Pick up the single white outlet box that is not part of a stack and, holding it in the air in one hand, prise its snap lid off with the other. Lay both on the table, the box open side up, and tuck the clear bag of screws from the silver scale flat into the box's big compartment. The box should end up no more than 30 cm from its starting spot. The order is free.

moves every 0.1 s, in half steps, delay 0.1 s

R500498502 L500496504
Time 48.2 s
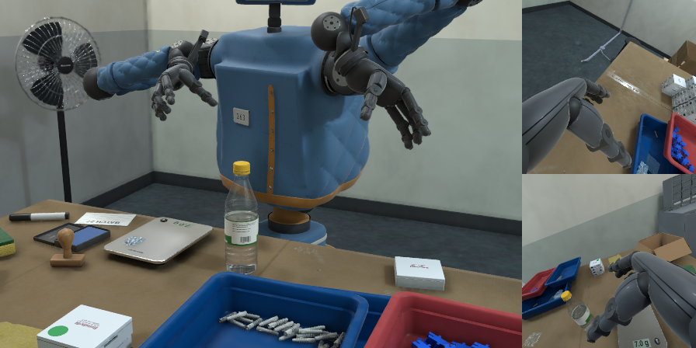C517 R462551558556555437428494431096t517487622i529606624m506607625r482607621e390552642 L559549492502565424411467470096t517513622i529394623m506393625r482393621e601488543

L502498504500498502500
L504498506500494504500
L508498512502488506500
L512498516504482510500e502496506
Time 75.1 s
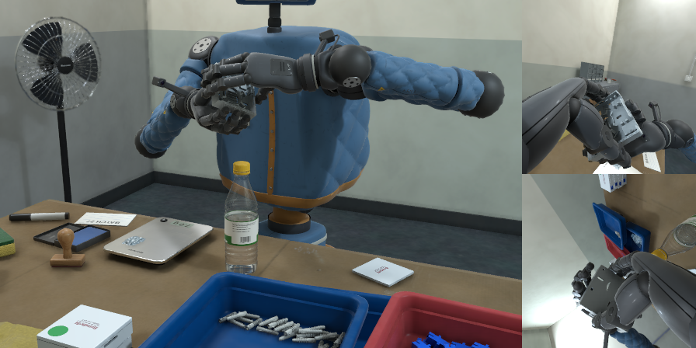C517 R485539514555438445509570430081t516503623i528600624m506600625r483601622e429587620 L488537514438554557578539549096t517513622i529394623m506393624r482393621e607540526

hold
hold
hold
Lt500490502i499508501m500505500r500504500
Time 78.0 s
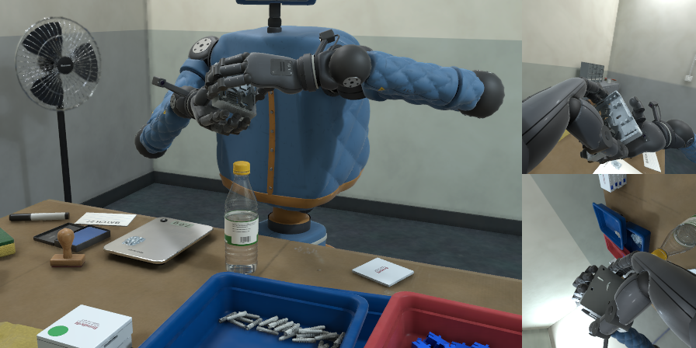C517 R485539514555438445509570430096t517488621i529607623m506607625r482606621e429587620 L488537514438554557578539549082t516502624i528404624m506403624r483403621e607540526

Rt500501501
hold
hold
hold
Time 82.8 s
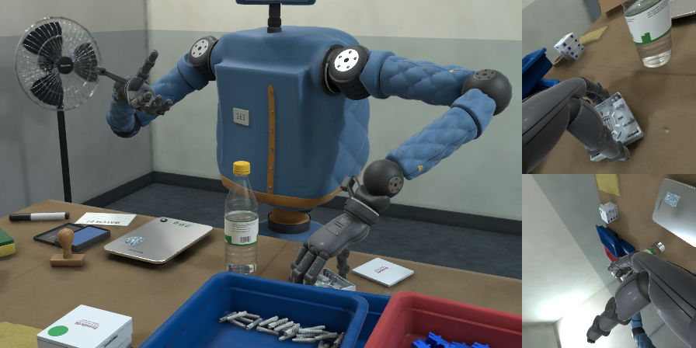C517 R442538561555437445509570429096t517487622i529606623m506607625r482607621e399585673 L530622488495600508585500553090t517507623i528400624m506400625r483400621e613540531

Li501495499m500494500
hold
Lr500499500
hold
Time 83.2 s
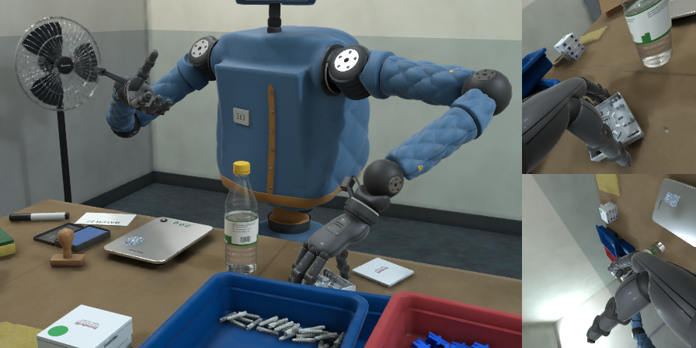C517 R442538561555437445509570429096t517487622i529606623m506607625r482607621e399585673 L530622488495600508585500553096t517513622i529394623m506393625r482393621e613540531

L500496502
L500492502
L500484502
L500474504
L500464504
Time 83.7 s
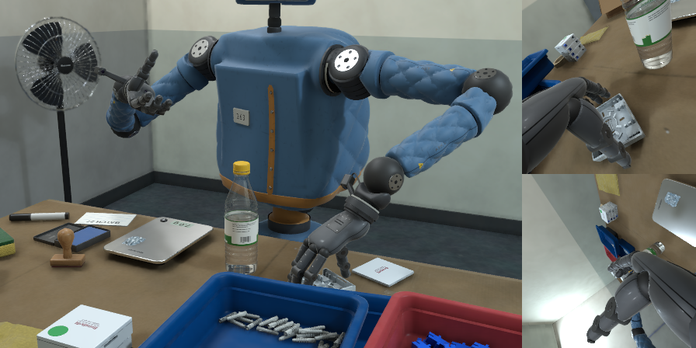C517 R442538561555437445509570429096t517487622i529606623m506607625r482607621e399585673 L530620488495600508585500553096t517513622i529394623m506393625r482393621e613539532

L500458504
L500460504
L500470504502500500500
L502480504
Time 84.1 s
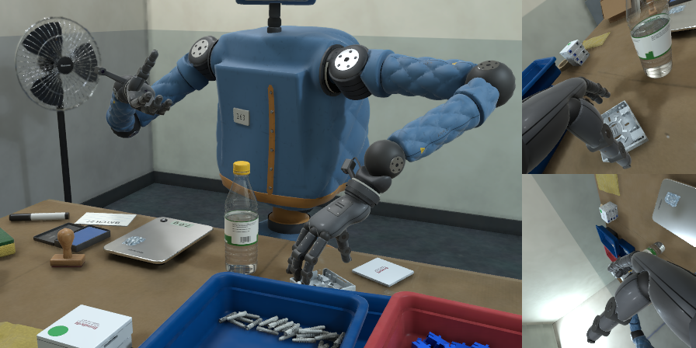C517 R442538561555437445509570429096t517487622i529606623m506607625r482607621e399585673 L530612488495600508585500553096t517513622i529394623m506393625r482393621e615536533

L500490502
hold
hold
hold
hold
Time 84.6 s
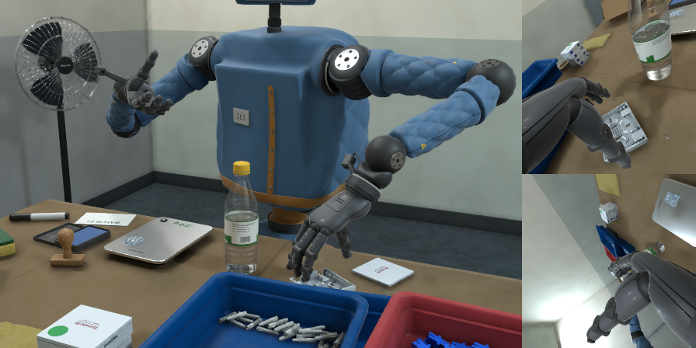C517 R442538561555437445509570429096t517487622i529606623m506607625r482607621e399585673 L530612488495599509585500553096t517513622i529394623m506393625r482393621e615535533

Lm500509501r500504501
Lm500534493r502524499
Li500501501m500556472r505557481
Lm500552457r505561456
Lm500530461r503541450
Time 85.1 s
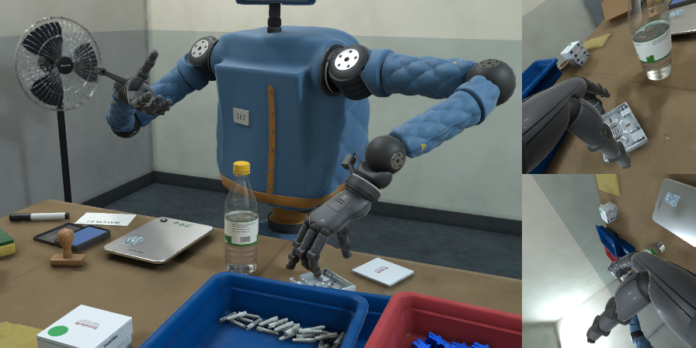C517 R442538561555437445509570429096t517487622i529606623m506607625r482607621e399585673 L530612488495599509585500553076t517513622i529394624m506447601r487447605e615535533

hold
Lm500503491r500502487
Lm500500494r500500494
L498494502498500500500t500497501i500503501m500500496
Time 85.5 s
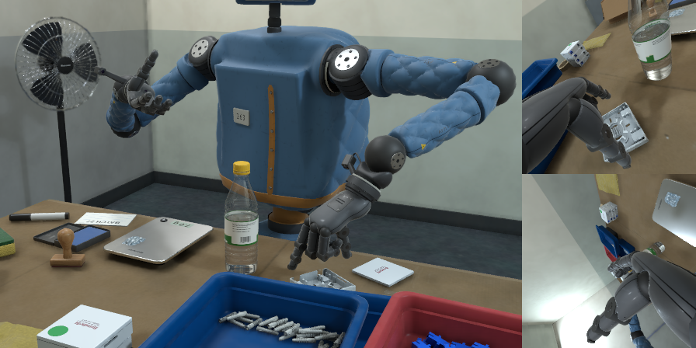C517 R442538561555437445509570429096t517487622i529606623m506607625r482607621e399585673 L530612488495599509585500553069t517513622i529397624m506457577r487460570e615535533

L492486498496502498500t500491502i499509501
L482472493494506498500t500489501i499511500
L466456487490510496500t500489501i499510499r500500499
L452440483486514492500t500490498i499509494
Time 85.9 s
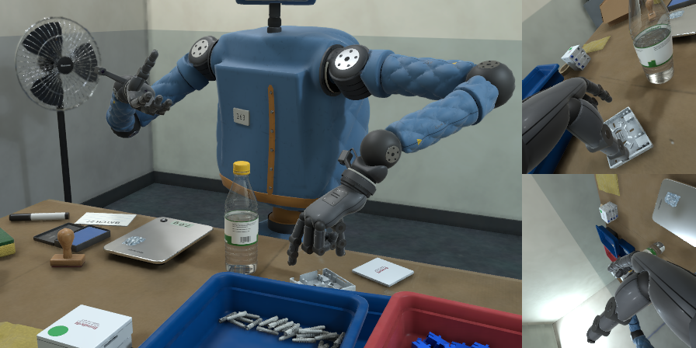C517 R442538561555437445509570429096t517487622i529606623m506607625r482607621e399585673 L526606486497600504587500550053t517502624i528408625m506456575r487460567e613537532

L441428480482516491500t500489492i499511487
L431422478480518491500t500488486i499512485
L425422482480520489500t500489486i500503493e435538454
L420428488480520489500t500497493i500503495
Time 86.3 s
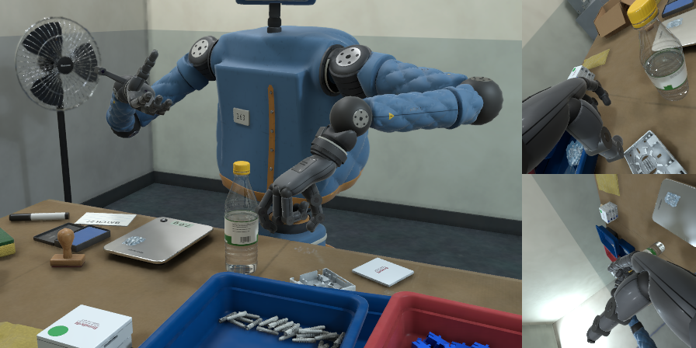C517 R442538561555437445509570429096t517487622i529606623m506607625r482607621e399585673 L511591481504599491593500537031t517487612i527422611m506456575r487460567e603545523

L416434494478518491500t500498497i500499500
L410442501480518493500t500499502i500504498m500500499r500500499
L406452509480518493500t500498498i500501499m500500499r500499500
L403466519482516493500t500497500i500504499r500500499
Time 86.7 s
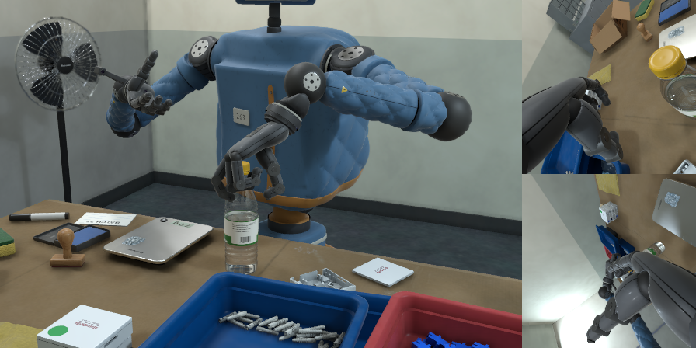C517 R442538561555437445509570429096t517487622i529606623m506607625r482607621e399585673 L492578479508597475597498524028t517485610i527423610m506456574r487460566e584550514

L403482531484514496500t501493498i500506498m500500497r500500497
L405498541486512498500t500500499i500499500m500500501r500500501
L410512549488510500500r500500501e420512490
L414524555490508500500m500500502
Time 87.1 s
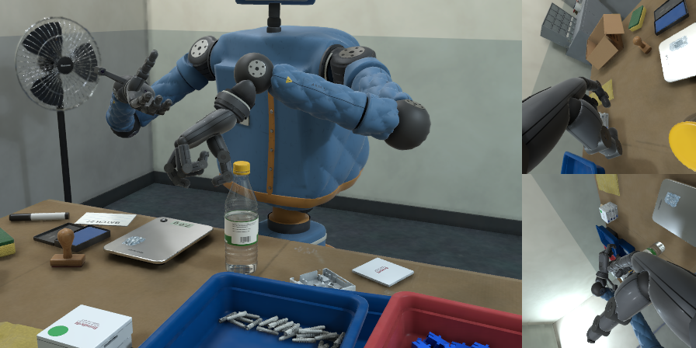C517 R442538561555437445509570429096t517487622i529606623m506607625r482607621e399585673 L471578487508593464599498515025t517482608i527424609m506456574r487460566e565553510

L420536560494506502500
L426544562496504504500
L434550564t500501500
L438554566500500504500
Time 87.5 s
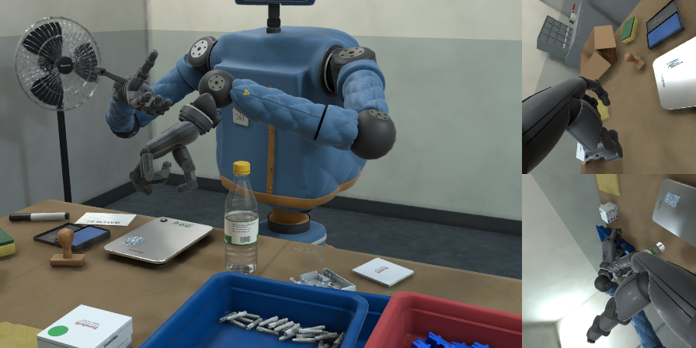C517 R442538561555437445509570429096t517487622i529606623m506607625r482607621e398585673 L454587500506592461599499512028t517484608i527423609m506456575r487460566e550559512

L442560566500498506500
L448562568502498506500
L452564569502498506500
L454562565502498506500e455538529
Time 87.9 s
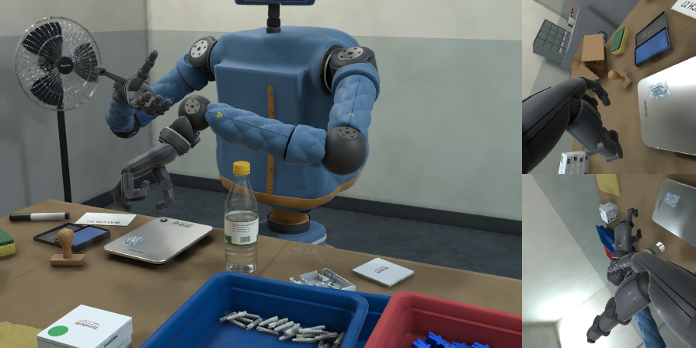C517 R442538561555437445509570429096t517487622i529606623m506607625r482607621e398585673 L441601515503592462599503514028t517484608i527423609m506456575r487460566e539569517

L460558559502498506500
L469546549502498504500
L479532533502500502500
L487516520502500502500
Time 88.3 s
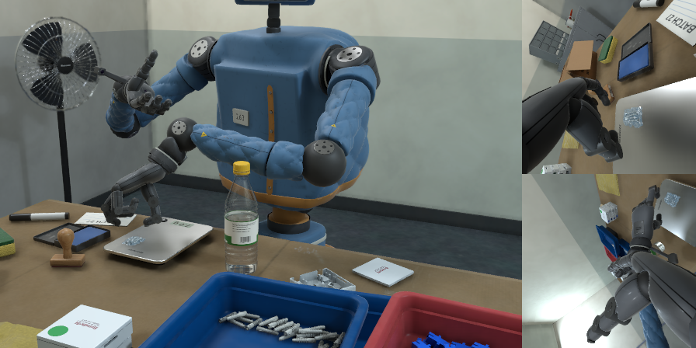C517 R442538561555437445509570429096t517487622i529606623m506607625r482607621e399585673 L433612525501593463599505515028t517484608i527423609m506456575r487460566e532575523

L496506510
hold
hold
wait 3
L504498498
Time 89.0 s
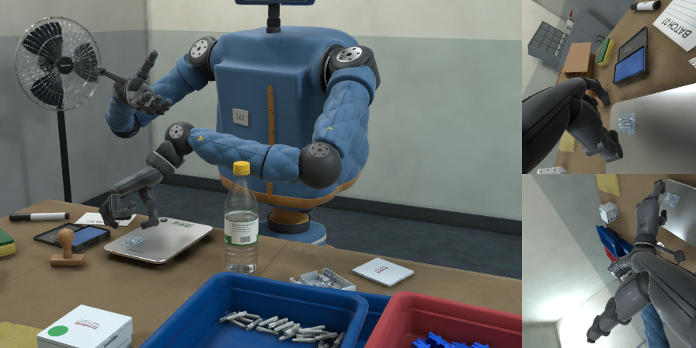C517 R442538561555437445509570429096t517487622i529606623m506607625r482607621e399585673 L433613526500593464599506515028t517484608i527423609m506456575r487460566e531576524

hold
hold
hold
L502500500
L504506500
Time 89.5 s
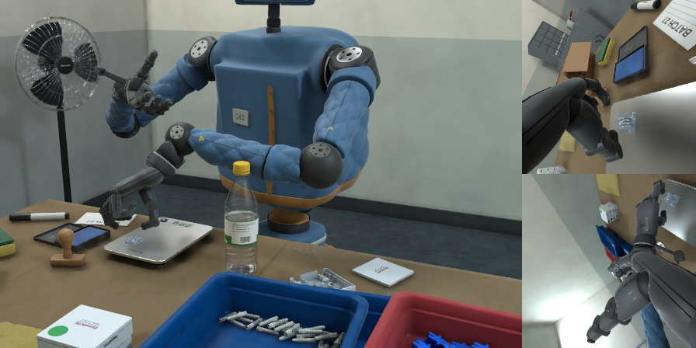C517 R442538561555437445509570429096t517487622i529606623m506607625r482607621e398585673 L433614526500593464599506515028t517484608i527423609m506456575r487460566e531576523

L506514500500500502500
L504518502
L504520502
L504520502
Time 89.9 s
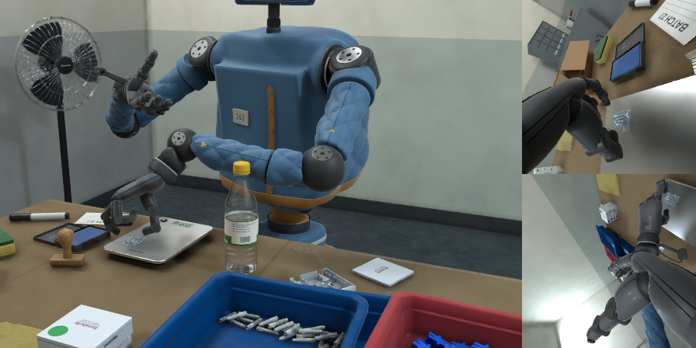C517 R442538561555437445509570429096t517487622i529606623m506607625r482607621e398585673 L434618526499593464599506515028t517484608i527423609m506456575r487460566e533578524

L502518500
L502514500
L502508502
L502506502
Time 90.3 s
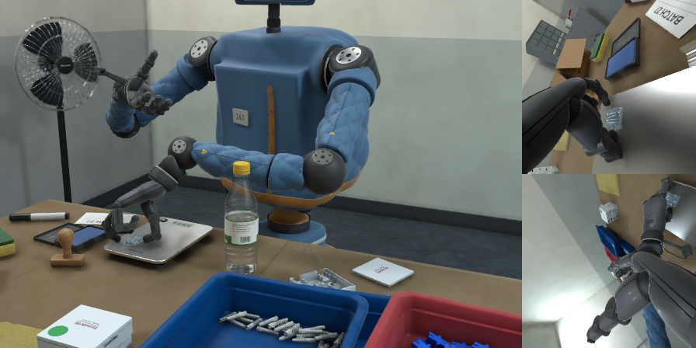C517 R442538561555437445509570429096t517487622i529606623m506607625r482607621e398585673 L434621526499593464599507515028t517484608i527423609m506456575r487460566e533580525

hold
hold
L502504502t501495500i500506500
L502502502t501489500i499511500
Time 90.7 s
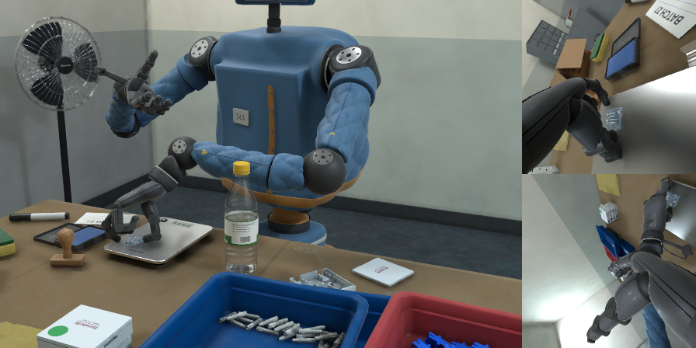C517 R442538561555437445509570429096t517487622i529606623m506607625r482607621e399585673 L434621526499593464599507515027t517484608i527423609m506456575r487460566e533580525

L504500502t501488500i499512500
L504498502t500491500i499505500
Lt500495500i500505500
Lt500505500i500501500
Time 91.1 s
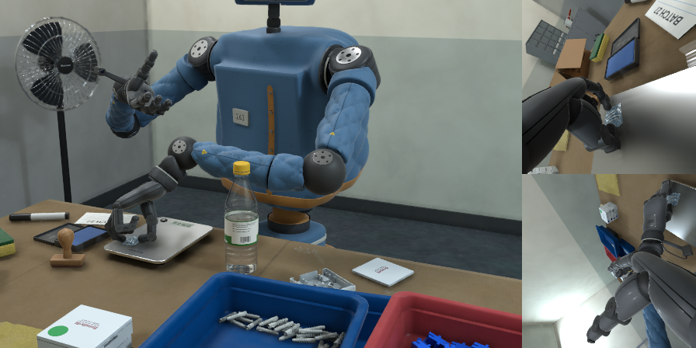C517 R442538561555437445509570429096t517487622i529606623m506607625r482607621e399585673 L434621526499593464599507515011t517472608i526434609m506456575r487460566e533580525

Lt500503499i500505499m500500497r500500498
L502496500t500499498i499507497r500500497
Lm500500497
L502496500t500497499i500504499m500500497r500500497
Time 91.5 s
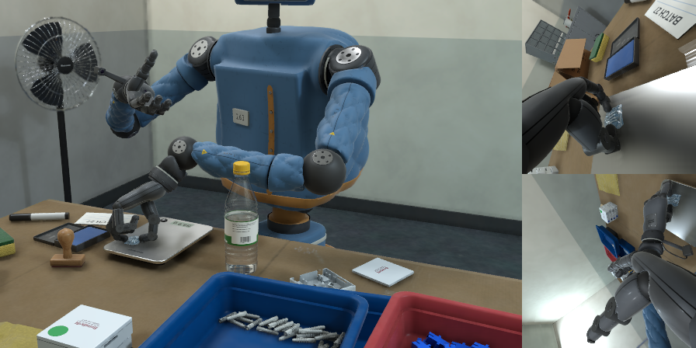C517 R442538561555437445509570429096t517487622i529606623m506607625r482607621e398585673 L434621526499593464599506515008t517473606i525440607m506456572r487460564e533580525

Li500501501m500500497r500500497
Lt500500501m500500497
Li500501501m500500497r500499498
hold
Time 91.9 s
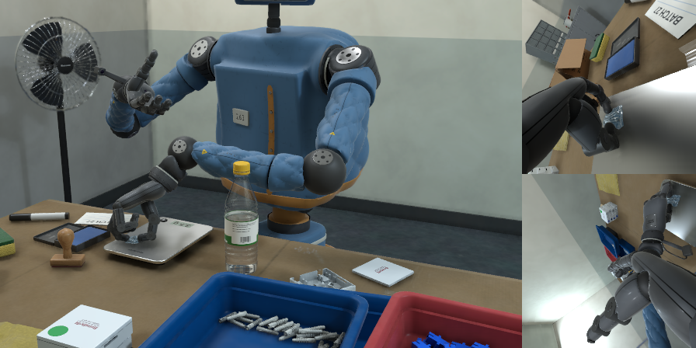C517 R442538561555437445509570429096t517487622i529606623m506607625r482607621e398585673 L434621526499593464599507515007t517473607i525441608m506456568r487460561e533580525

Lt500499500m500500499
Li500502500m500500501
Li500501500r500500501
L502494502m500500502r500500502
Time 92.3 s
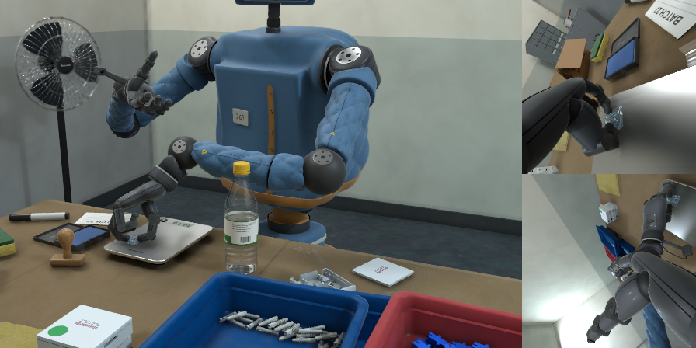C517 R442538561555437445509570429096t517487622i529606623m506607625r482607621e398585673 L434621526499593464599506515006t517472607i525442608m506456568r487459560e533580525

L502490502m500500502
L502482500m500500503r500500502
L502476500
L504468496m500500502r500501502
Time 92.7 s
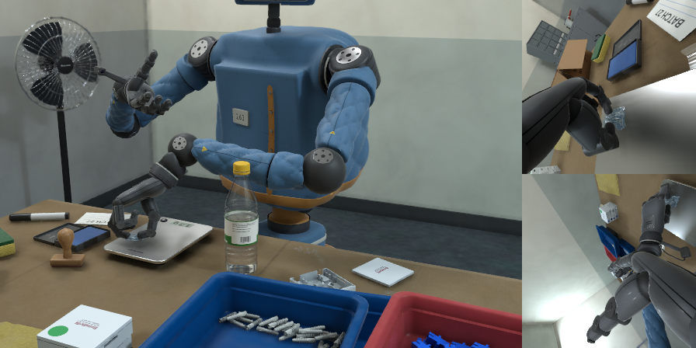C517 R442538561555437445509570429096t517487622i529606623m506607625r482607621e398585673 L434618526499593464599506515006t517472607i525442608m506456571r487459563e533579524

L508462492e502478488
L517452480498496502500m500500501e509474482
L527444467498494502500m500500501r500500501
L535436453498492500500
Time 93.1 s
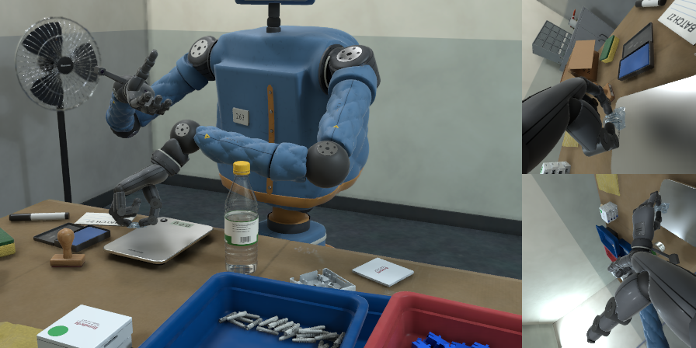C517 R442538561555437445509570429096t517487622i529606623m506607625r482607621e399585673 L437608521499593463598508517006t517472607i525442608m506456572r487460564e536574521

L544430443496490500500m500500501
L548428439496490500500
L552430440496490500500
L554432440496488500500
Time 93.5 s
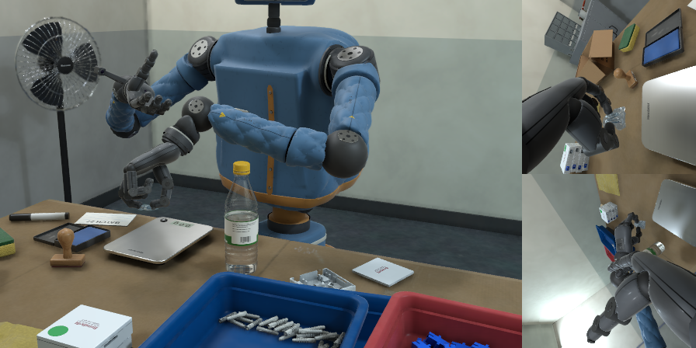C517 R442538561555437445509570429096t517487622i529606623m506607625r482607621e399585673 L447593508502592461597508525006t517472607i525442608m506456573r487460565e544566515

L558438440498488500500
L562440440498488502500r500500501e553464484
L568446440496488500500e556464486
L574452444496488500500
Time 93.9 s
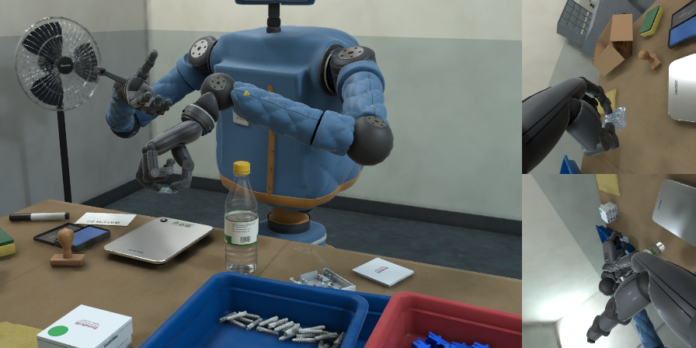C517 R442538561555437445509570429096t517487622i529606623m506607625r482607621e399585673 L461581494505591459594510533006t517472607i525442608m506456573r487460565e556559511

L578462446498488500500
L584472450500488500500
L589486455500488500500
L593500461500488500500
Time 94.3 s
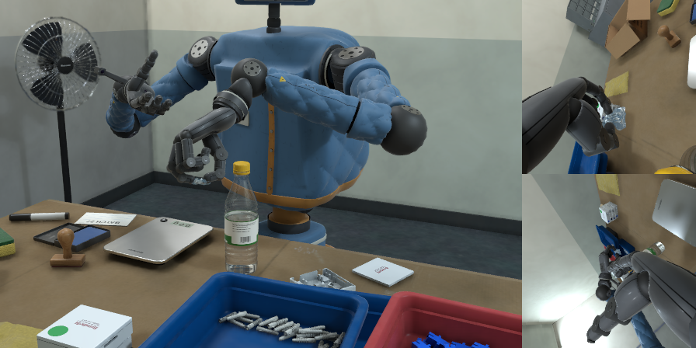C517 R442538561555437445509570429096t517487622i529606623m506607625r482607621e399585673 L479575483509591459590510541006t517472607i525442608m506456573r487460566e572554512

L593514471500490500500
L593528479502490500500
L590540487502492500500
L586550495502494500500
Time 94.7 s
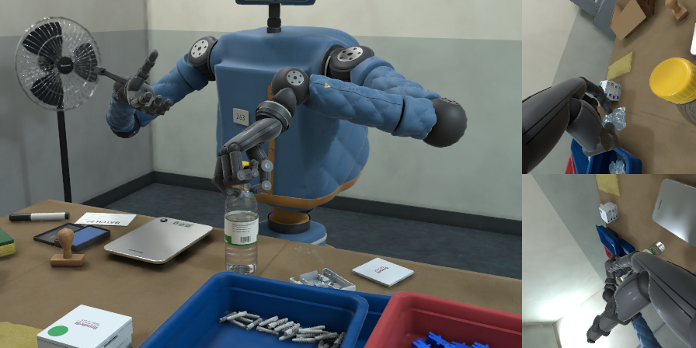C517 R442538561555437445509570429096t517487622i529606623m506607625r482607621e398585673 L500581477511591460587510548006t517472607i525442608m506456573r487460566e592551518

L582558500504494500500
L578564506504494500500
L574570512504494498500
L572574516504496498500
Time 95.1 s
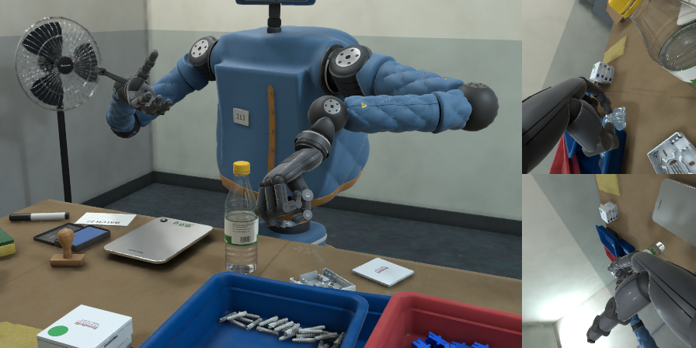C517 R442538561555437445509570429096t517487622i529606623m506607625r482607621e399585673 L517596478513592463585508552006t517472607i525442608m506456573r487460566e607544527

L565574518504498500500
L558568518504498500500
L548558517
L534540513502498500500
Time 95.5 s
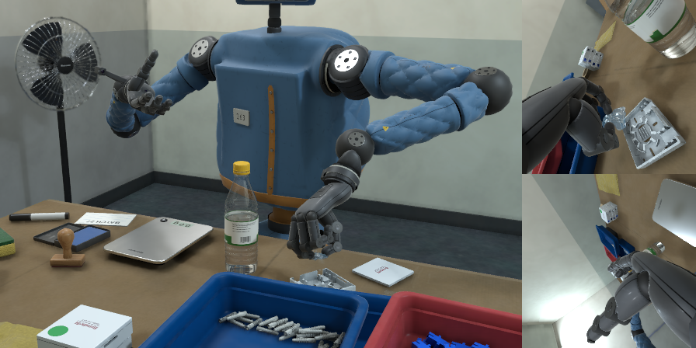C517 R442538561555437445509570429096t517487622i529606623m506607625r482607621e398585672 L530612482514593466584507553006t517472607i525442608m506456573r487460566e613538532

L522524509
L510510506
hold
hold
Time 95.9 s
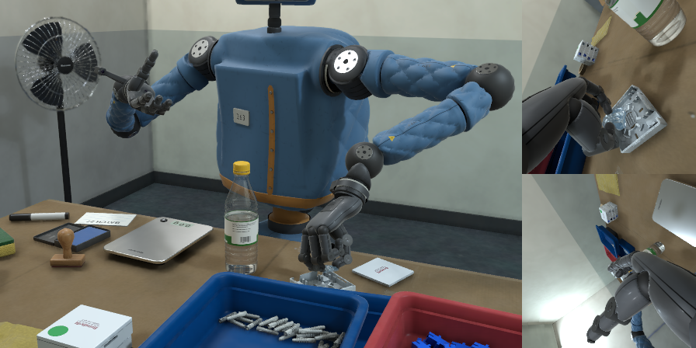C517 R442538561555437445509570429096t517487622i529606623m506607625r482607621e399585672 L533615483514593467584507554006t517472607i525442608m506456573r487460566e614537532

hold
hold
hold
L498496502
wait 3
L500502504
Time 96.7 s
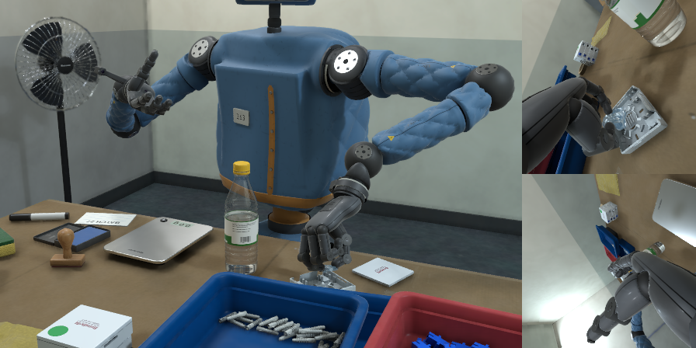C517 R442538561555437445509570429096t517487622i529606623m506607625r482607621e399585672 L532615483514593467584507554006t517472607i525442608m506456573r487460566e614538532

L500506504
L500512502
L502518502
L502520504
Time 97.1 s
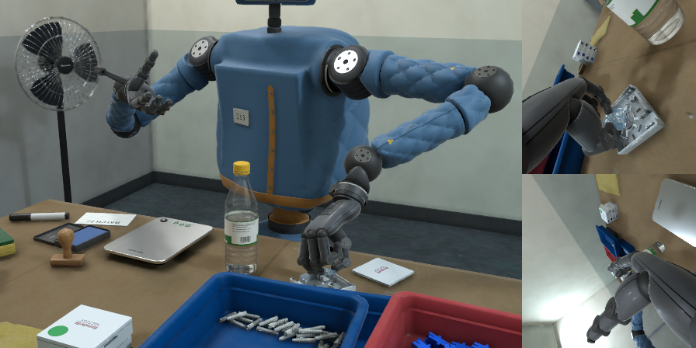C517 R442538561555437445509570429096t517487622i529606623m506607625r482607621e399585673 L533618483514593467584507554006t517472607i525442608m506456573r487460566e613539532

L500520504
L500518502500500498500
L500514502
L500508502500500500500
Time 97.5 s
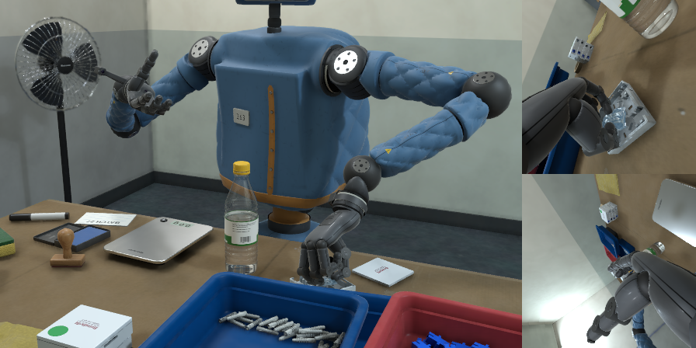C517 R442538561555437445509570429096t517487622i529606623m506607625r482607621e399585673 L533623483515593467584506554006t517472607i525442608m506456573r487460566e612542531

L500504504
hold
Li500500501
hold
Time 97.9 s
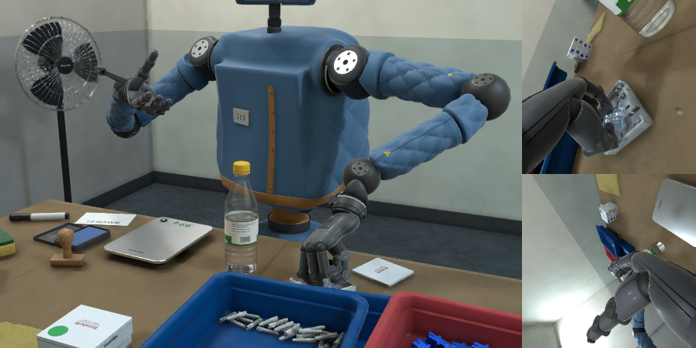C517 R442538561555437445509570429096t517487622i529606623m506607625r482607621e399585673 L532623483515593467584506554006t517472607i525442608m506456573r487460566e612542531

hold
hold
hold
Lt500501501i500498500
Lt501504501i501493500m500500501
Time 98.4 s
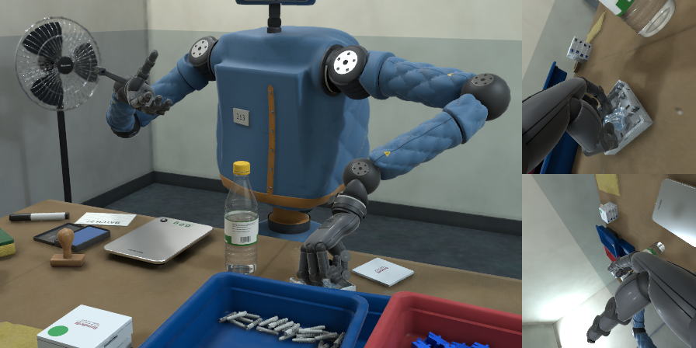C517 R442538561555437445509570429096t517487622i529606623m506607625r482607621e399585673 L532623483515593467584506554006t517472607i525442609m506456573r487460566e612542531

Lt500506502i501489500m500500502r500500501
Lt501506502i501489500
L502500502t501506501
Lt501504499
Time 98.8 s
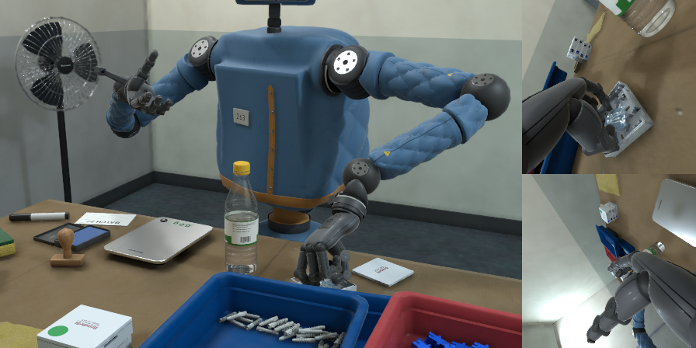C517 R442538561555437445509570429096t517487622i529606623m506607625r482607621e399585672 L532623483515593467584506554015t517476609i526433608m506456575r487460566e612542531

R500498502 Lt501504499i500495501
hold
Li500496501
Li500496500
Lt501501500i500500499
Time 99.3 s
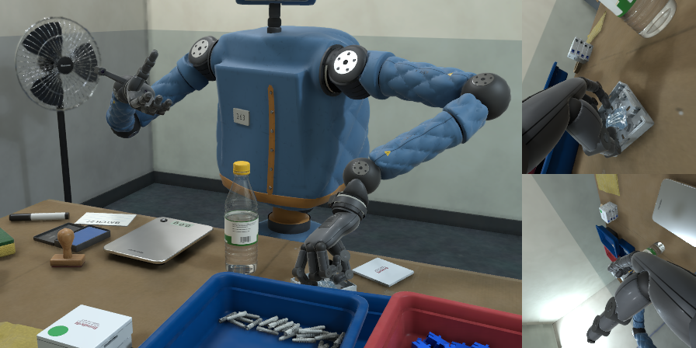C517 R442538561555437445509570429096t517487622i529606623m506607625r482607621e399585673 L532623483514593467584506554020t517479607i526429609m506456575r487460567e612542531

Lt501497500i500505499m500500498r500500499
L502498502t501495499i499507498m500500497r500500497
L502492502t501494499i500507499
L502484502i500503499m500500497r500500497
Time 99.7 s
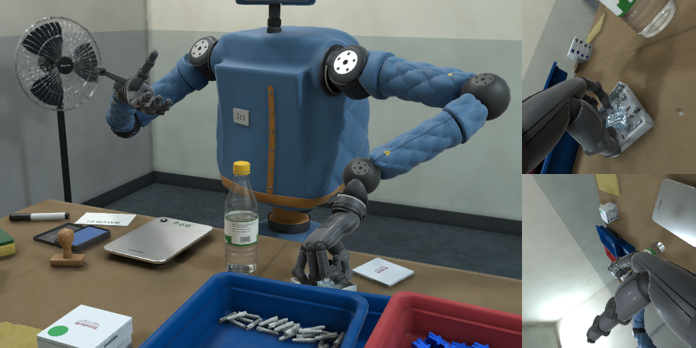C517 R442538561555437445509570429096t517487622i529606623m506607625r482607621e399585673 L532623483515593467584506554016t517477607i526433607m506456573r487460565e612542531

L500474502t500502501i501495502m500500502r500500502
L502466502m500500503r500500503
L504460502
L512452498
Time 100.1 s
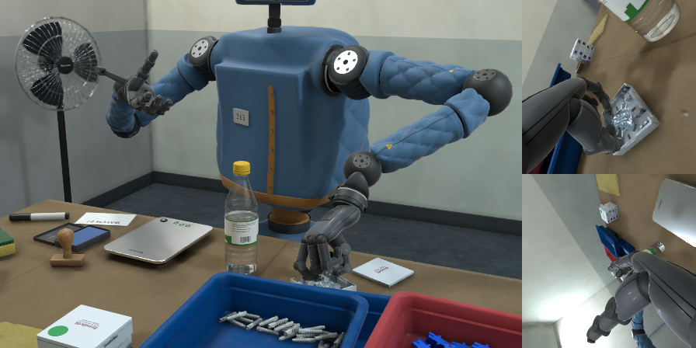C517 R442538561555437445509570429096t517487622i529606623m506607625r482607621e399585673 L533618483514593467584506554017t518477607i526430609m506456574r487460566e614538532

L518446497
L526438495
L532430495e523460531
L532434493e521462531
